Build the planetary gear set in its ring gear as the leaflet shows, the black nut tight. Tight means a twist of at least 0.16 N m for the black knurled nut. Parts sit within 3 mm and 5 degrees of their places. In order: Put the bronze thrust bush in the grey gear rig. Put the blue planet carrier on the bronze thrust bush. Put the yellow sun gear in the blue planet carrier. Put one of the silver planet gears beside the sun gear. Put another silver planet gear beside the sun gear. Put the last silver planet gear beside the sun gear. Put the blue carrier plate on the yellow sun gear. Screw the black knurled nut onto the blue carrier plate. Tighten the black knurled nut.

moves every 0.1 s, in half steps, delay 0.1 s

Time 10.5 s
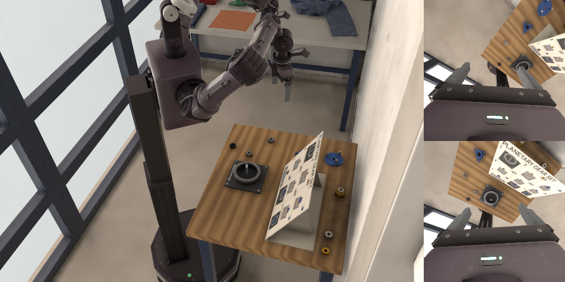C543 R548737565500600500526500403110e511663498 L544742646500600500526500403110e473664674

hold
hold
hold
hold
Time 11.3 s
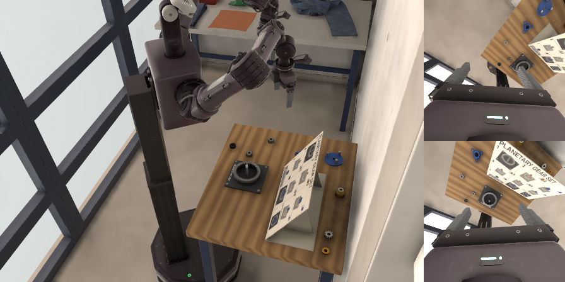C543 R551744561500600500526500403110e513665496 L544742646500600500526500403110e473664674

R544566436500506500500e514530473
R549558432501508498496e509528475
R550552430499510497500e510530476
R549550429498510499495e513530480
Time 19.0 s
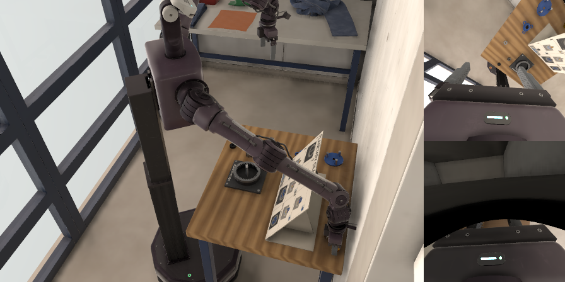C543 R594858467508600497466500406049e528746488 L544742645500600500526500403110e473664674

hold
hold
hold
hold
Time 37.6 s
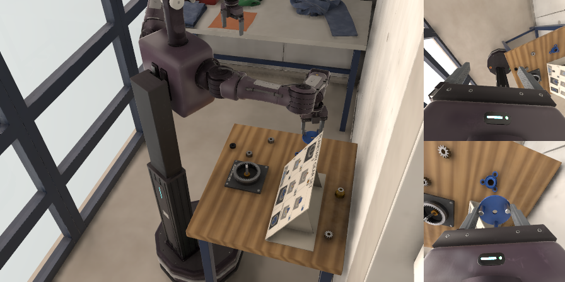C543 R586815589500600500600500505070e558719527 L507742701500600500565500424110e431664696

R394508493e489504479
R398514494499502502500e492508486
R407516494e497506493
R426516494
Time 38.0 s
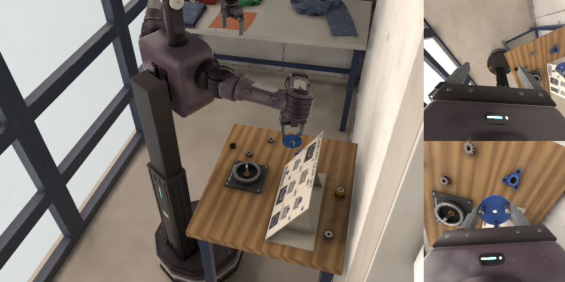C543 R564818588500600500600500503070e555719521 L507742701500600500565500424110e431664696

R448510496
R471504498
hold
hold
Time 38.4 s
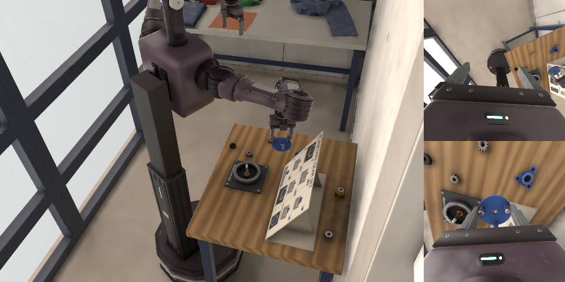C543 R555820587500600500600500503070e554720520 L507742701500600500565500424110e431664696

hold
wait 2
R499496502
hold
hold
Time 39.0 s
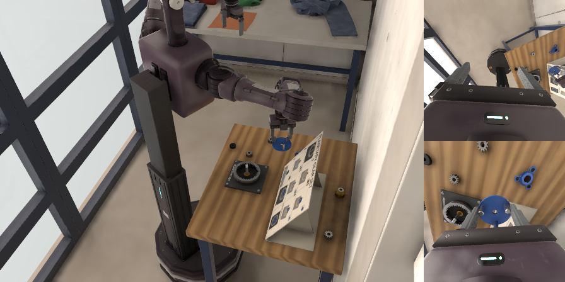C543 R555820587500600500600500503070e554720520 L507742701500600500565500424110e431664696

hold
B498499495
B493495481
B487490464
B483487451
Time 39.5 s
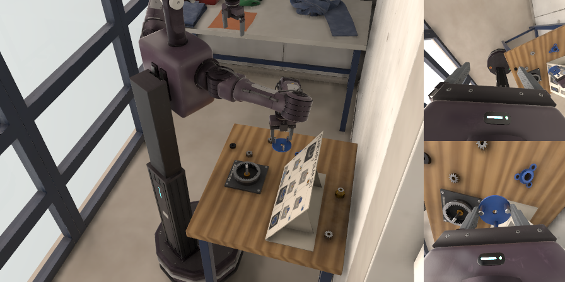C543 R555820584500600500600500501070e552720516 L510743699500600500563500422110e433664695

R498498487 B481486447
B483488454
B489492469
hold
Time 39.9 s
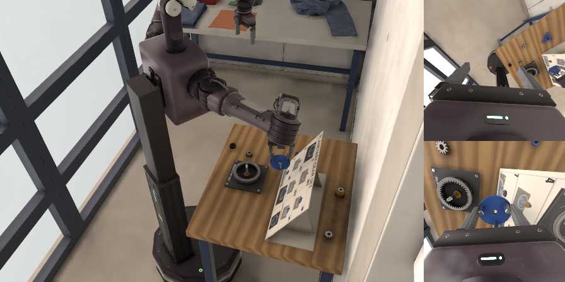C543 R550821556500600501599500486070e537720491 L522742675500600501550501414110e446664686

hold
hold
hold
hold
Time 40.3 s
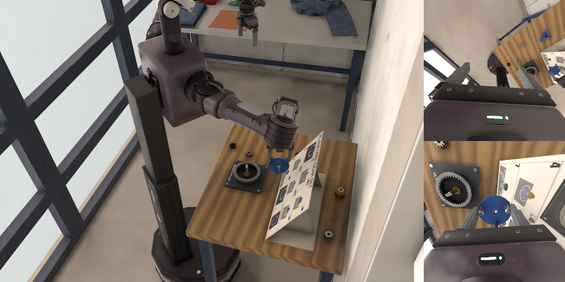C543 R549820555500600500599500484070e536720489 L524743676500600500549500413110e448665685

hold
hold
hold
hold
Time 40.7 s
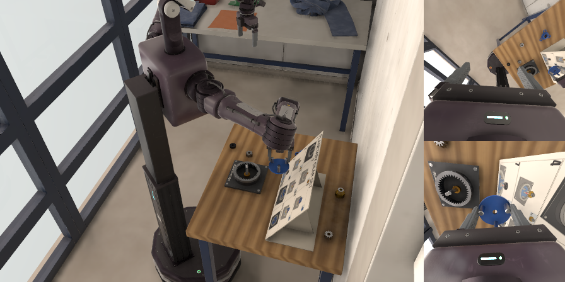C543 R548820553500600500599500484070e535720488 L523742673500600500549500413110e448664684

hold
R472496515500504500500 L496500502
R440498524500508500500
R418500534498512499500 L493496496
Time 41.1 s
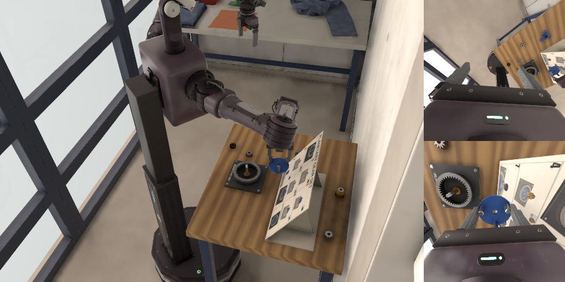C543 R547821555500600500598500482070e536721489 L524742675500600500549500413110e448664684

R407500544498514499500
R404500549500512500500
R408502546499512502500e545518575
R425506538499512502500e539516574
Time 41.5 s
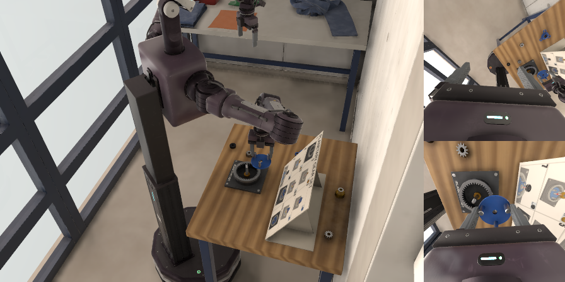C543 R528821564501600500596499473070e543724498 L524742674500600500549500413110e448664684

R444512526500508500500e527518559
R467520512500504500500e514518539
R485524502
R496516500
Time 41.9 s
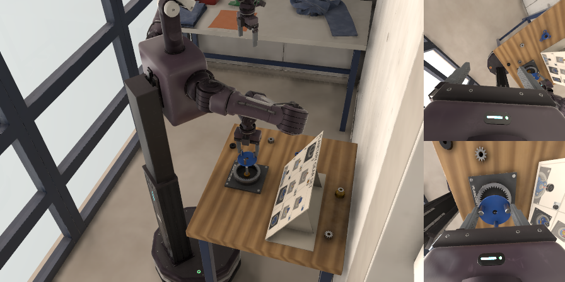C543 R516825571500600499594500467070e549728511 L524742675500600500549500413110e448664684

R498504499
hold
hold
R497498501
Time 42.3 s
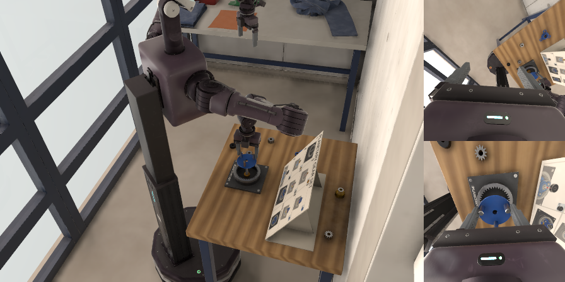C543 R515828570500600500594500467070e549729512 L524742674500600500549500413110e448664684

hold
hold
hold
hold
R498496496
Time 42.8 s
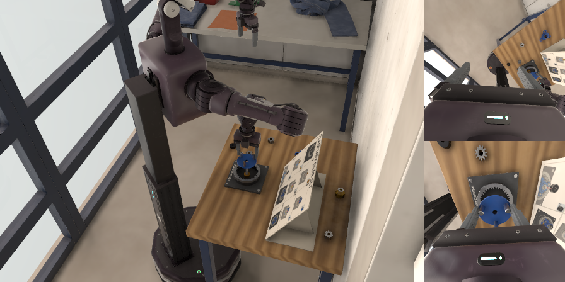C543 R515828571500600500594500467070e549730512 L524742674500600500549500413110e448664684

hold
hold
hold
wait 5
R499512502
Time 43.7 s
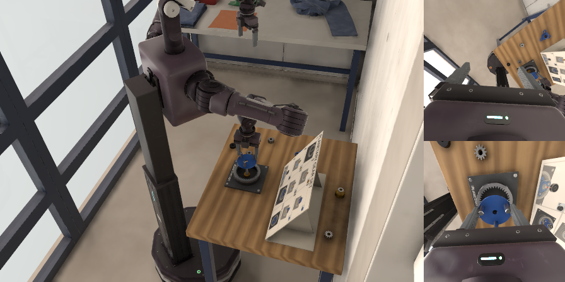C543 R515828570500600500594500467070e549729511 L524742674500600500549500413110e448664684

R498524503
R496524502
R497520501
R497518501
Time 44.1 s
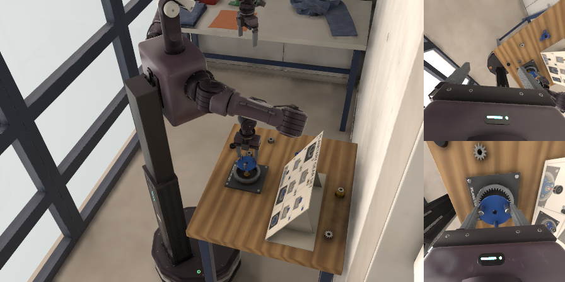C543 R516832571500600499594500467070e549732513 L524742674500600500549500413110e448664684

R498516499
R498518499
R498522499
R499528502
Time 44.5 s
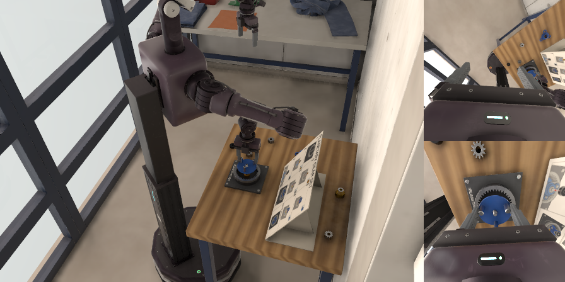C543 R515837570500600499594500467070e549734513 L524742674500600500549500413110e448664684

R499528502
R499526502e501510510
R497526501e502508508
R497522501e500508507
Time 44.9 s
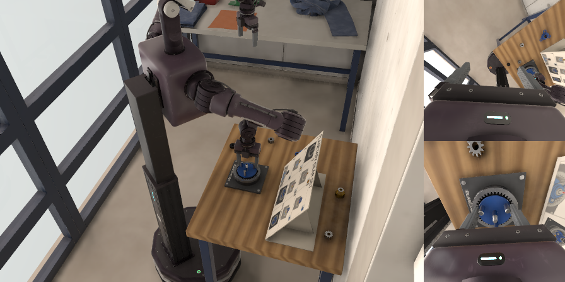C543 R516844570500600499594500467070e548737514 L524742674500600500549500413110e448664684

R497516501e500508504
Re501504503
hold
hold
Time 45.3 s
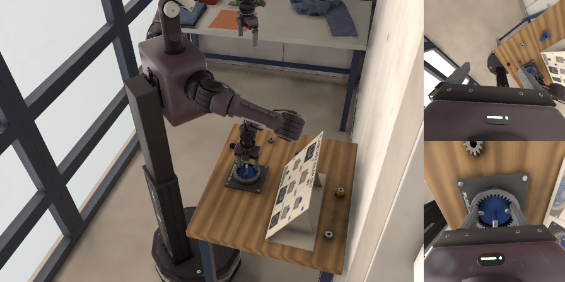C543 R515848570500600499594500467070e548739515 L524742674500600500549500413110e448664684

hold
R499500502500500500510
R499496502500500500506
R499472502
R500442504500502500505
R512426512501504498500
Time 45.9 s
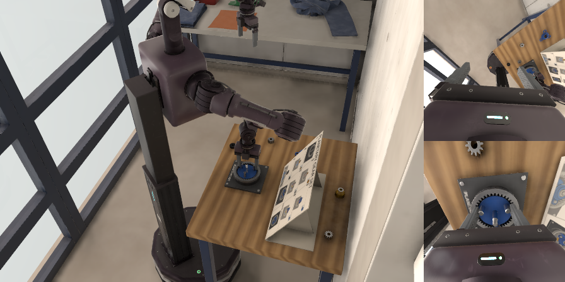C543 R516844571500600499594500467074e548738515 L524742674500600500549500413110e448664684

R528430520501508498497e508460503
R552454537500514500500e513466517
R575478553499520502500
R585490560499524502500
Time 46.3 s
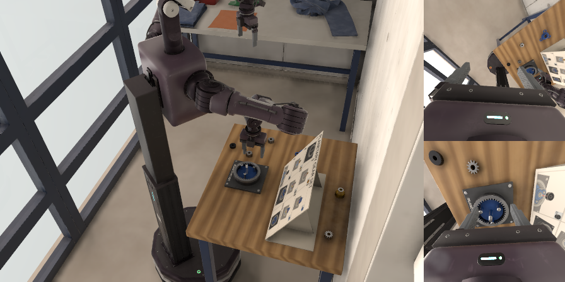C543 R525832577500600500591500459072e550731515 L523742674500600500549500413110e448664684

R586492563500524500495
R584492561501524498500
R583492560501524498500e512490552
R585492560500524500500
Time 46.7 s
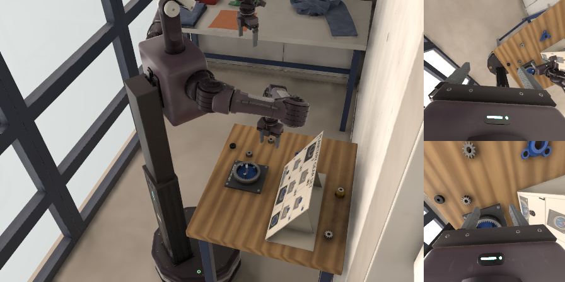C543 R544830591500600500582500443067e553730523 L524742674500600500549500413110e448664684

R587492556500526500495
R587496542500528500500
R585502527499528497500
R575504509499532497500
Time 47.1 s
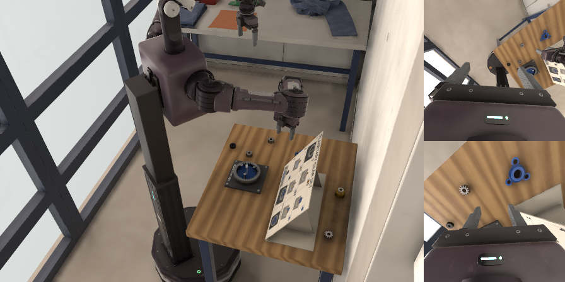C543 R564829602499600500569500427062e554729534 L524742675500600500549500413110e448664684

R561506493501536498497
R557508481501536498500
R557510472500534500500
R558510470500536500500e499504509
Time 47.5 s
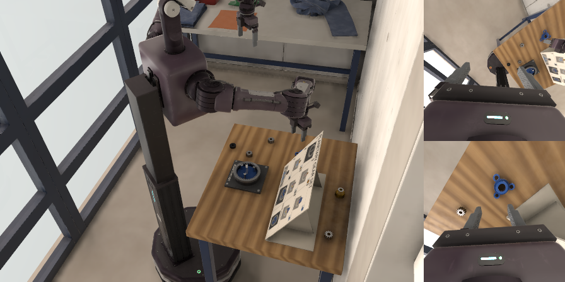C543 R579831600500600500547500412059e554731537 L524742674500600500549500413110e448664684

R557512472501536498497
R559512473501536498500
R557512469500536500500
R557510469500536500500
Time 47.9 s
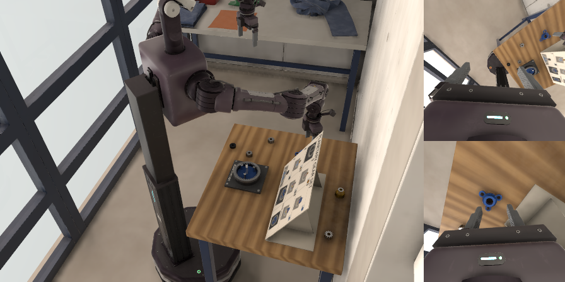C543 R592835594499600500521500402056e554733538 L524742674500600500549500413110e448664684

R556510471499534497497
R554512470499534497500
R553512467500536500500
R548512464500536500500
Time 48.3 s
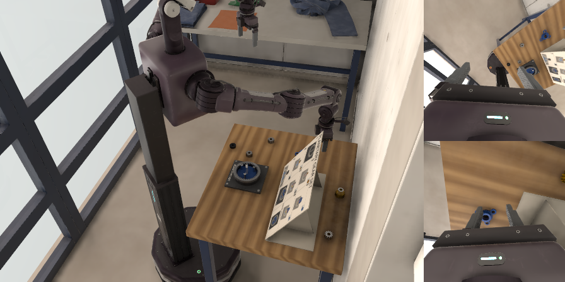C543 R605837587500600500494500400053e553736543 L524742674500600500549500413110e448664684

R541514460498536499495
R535518444498532499500e478526562
R528522428501528498500e483530539
R521520412499526497500e494522491
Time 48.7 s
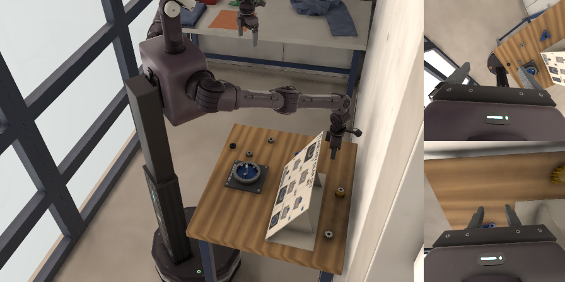C543 R615842576499600500468499405048e550741555 L524742675500600500549500413110e448664684

R506524403499524497496
R495520401501516498500e505512447
R490510409e501510449
R484498427500490500500
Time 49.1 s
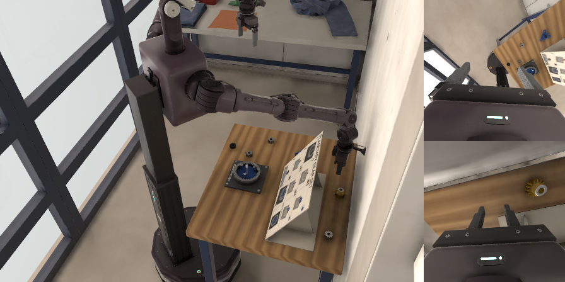C543 R618847556500600500455500411044e550744547 L524742674500600500549500413110e448664684

R483490445500474500500
R483484455500466500500
R481482458500464500500
R481480458500464500500
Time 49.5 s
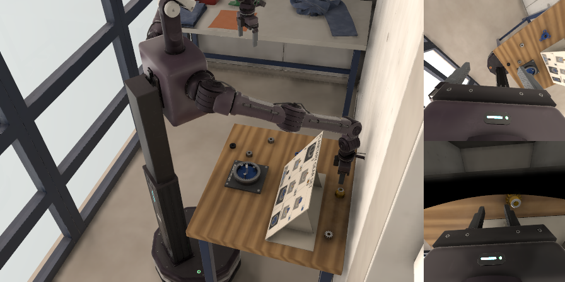C543 R616846544500600500473500404044e551741531 L524742674500600500549500413110e448664684

R482482456500464500500
R483486459500464500500
R484488464500464500500
R488504474500474500500
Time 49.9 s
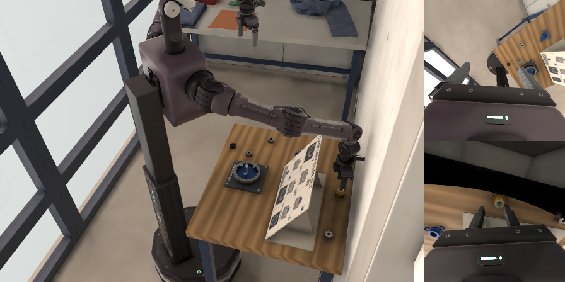C543 R613843534500600500501500400044e550736518 L524742674500600500549500413110e448664684

R492520483500488500500
R494520491
hold
R496500500
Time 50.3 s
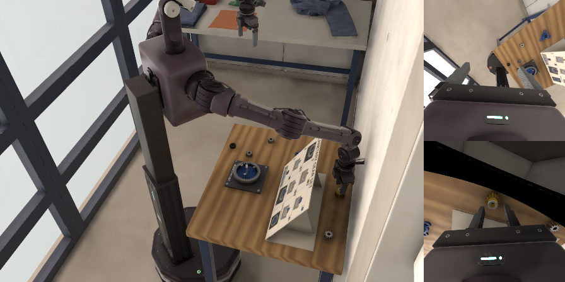C543 R612846531500600500510500400044e549737517 L524742674500600500549500413110e448664684

hold
hold
hold
hold
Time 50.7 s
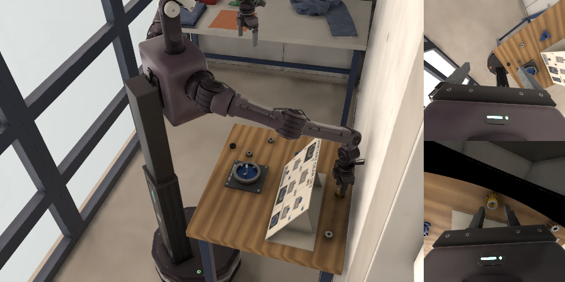C543 R612847531500600500510500400044e549738517 L524742674500600500549500413110e448664684

hold
R494496501
R493494503
hold
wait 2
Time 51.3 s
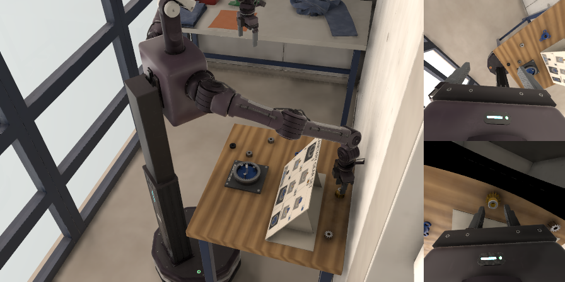C543 R612846531500600500509500400044e549737516 L524742674500600500549500413110e448664684

R499510506
R503522511
R501526510
R498522503
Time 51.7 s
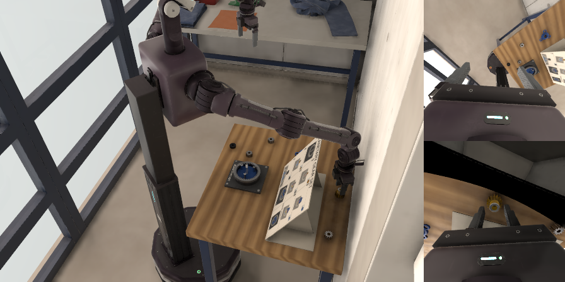C543 R613850532500600500509500400044e550740520 L524742674500600500549500413110e448664684

R496512500
hold
hold
R494496501498500499469
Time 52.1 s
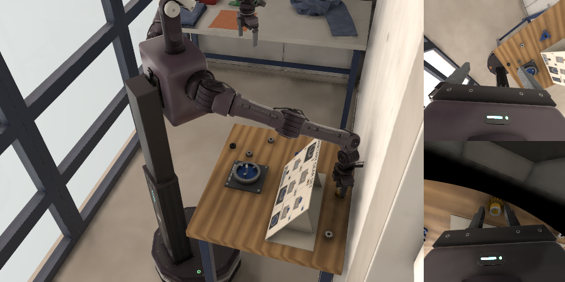C543 R613852533500600500510500400044e549742523 L524742674500600500549500413110e448664684

R494498501
hold
hold
hold
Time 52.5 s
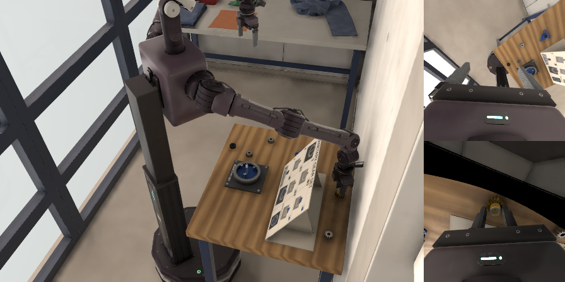C543 R613853533500600500510500400028e549742523 L524742674500600500549500413110e448664684

hold
hold
hold
R494468501
R493440503500498500500
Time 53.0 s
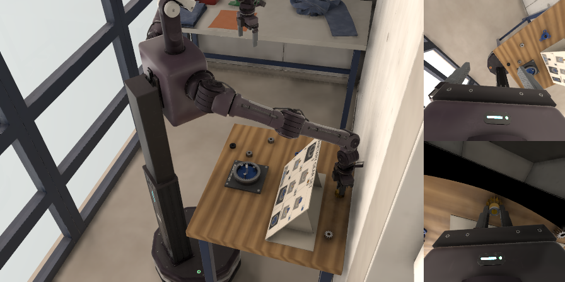C543 R613853533500600500510500400023e549742523 L524742674500600500549500413110e448664684

R495438504500488500500
R491450506502476501500
R492460509500468500500
R492468509500464500500
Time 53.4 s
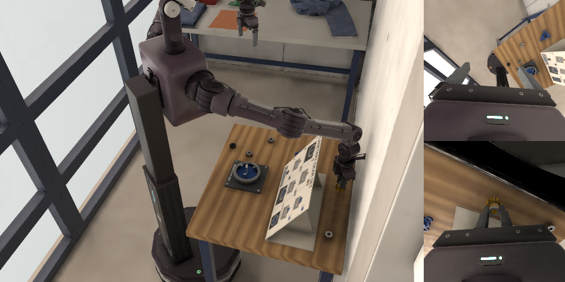C543 R613842533500600500519500402023e549735515 L524742674500600500549500413110e448664684

R493472512500464500500
R494472510500464500500e505480503
R493472512500462500500e506478506
R492468516500466500500
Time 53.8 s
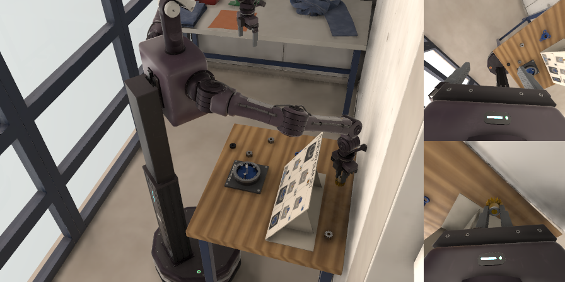C543 R612836536500600500545500411023e550730513 L524742674500600500549500413110e448664684

R495448535500484500500
R497426554500504500500
R499416570500514500500
R500416575500516500500
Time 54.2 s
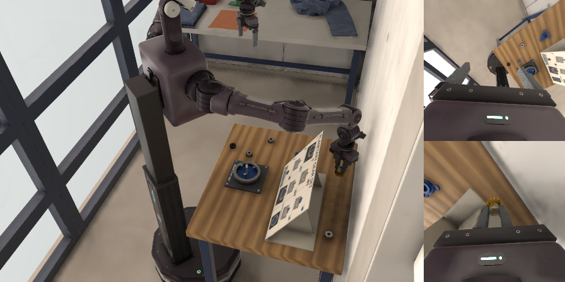C543 R612825543500600500556500417023e550724513 L524742674500600500549500413110e448664684

R499414577500516500500e515464544
R495418577500516500500e514454549
R478438581500514500500e510458548
R458462587500508500500e508464545
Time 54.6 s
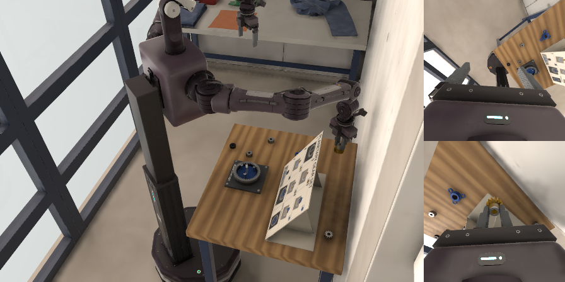C543 R612807560500600500546500411023e553716520 L524742674500600500549500413110e448664684

R439486584500498500500e505476534
R426500579500488500500
R409512559500478500500
R399514538500470500500
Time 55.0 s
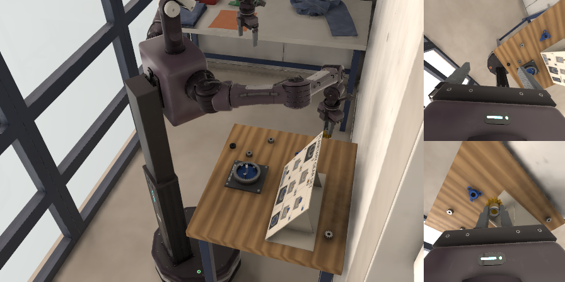C543 R601803578500600500546500411023e553710525 L524742674500600500549500413110e448664684

R391514520502468501500
R389514509502468501500
R389516504500468500500e496502483
R390518503499470502500e498502492
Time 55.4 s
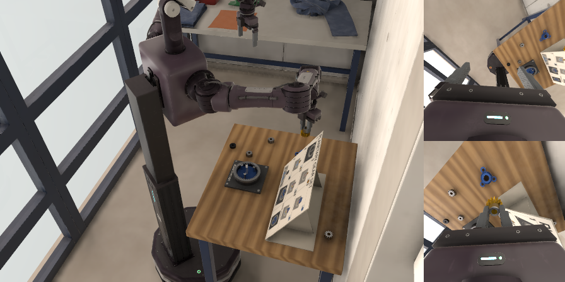C543 R578807584500600500566500425023e552712519 L524742674500600500549500413110e448664684

R392516497499476502500e498506492
R392518485500482500500e496510483
R395520473502490501500e493512477
R396522464
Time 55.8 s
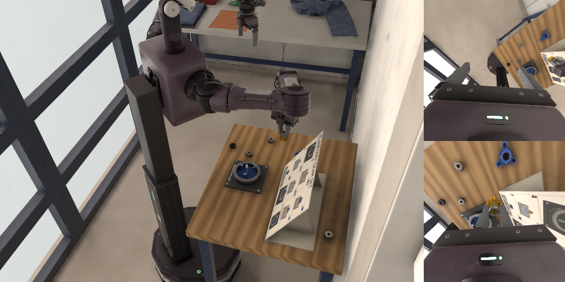C543 R554811583501600500579499439023e551713515 L524742674500600500549500413110e448664684

R397520457
R399520454
R401522455499498502500
R407522461
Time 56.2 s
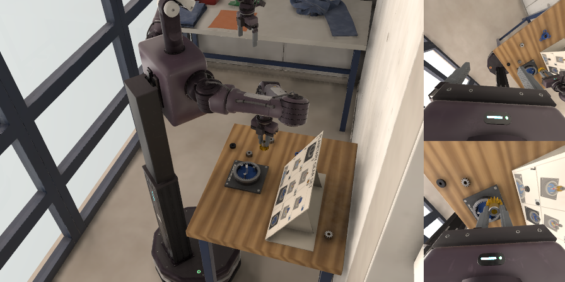C543 R532817574500600500580500440023e549717509 L524742674500600500549500413110e448664684

R423522469
R444522477
R467526484
R485528493
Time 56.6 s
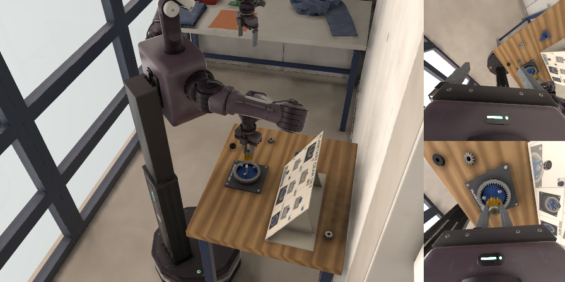C543 R515822567500600500580500440023e548723508 L524742674500600500549500413110e448664684

R496520500
hold
hold
hold
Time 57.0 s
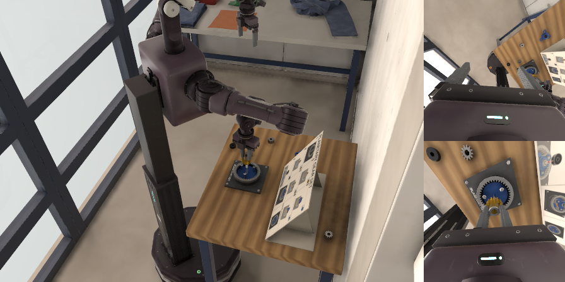C543 R514827566499600500580501440023e548726509 L524742674500600500549500413110e448664684

hold
hold
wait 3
R498512499501500498500
R499526497499502497500
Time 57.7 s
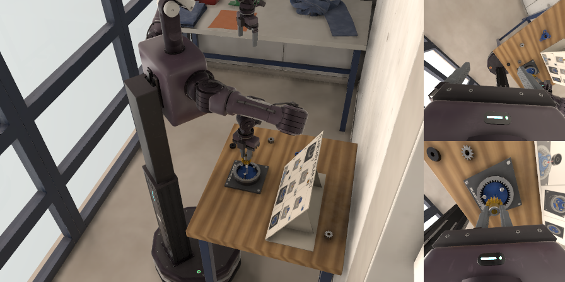C543 R514827566499600500580501440023e548726509 L524742674500600500549500413110e448664684

R498528496e498524499
R498522499e494524494
R498520499e497516498
R497520501
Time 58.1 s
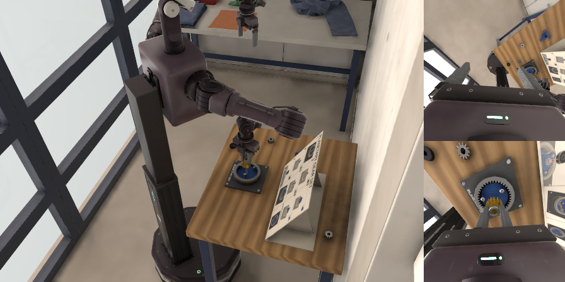C543 R514833566500600500580499440023e548730508 L524742674500600500549500413110e448664684

R497524501
R497528501
R497532501
R497530501
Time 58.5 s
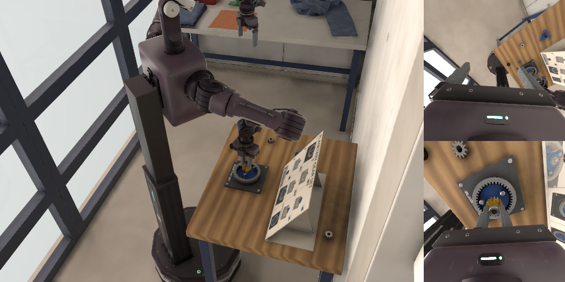C543 R514839566500600499580499440023e547733510 L524742674500600500549500413110e448664684

R497526501
R497518501
R496508500
hold
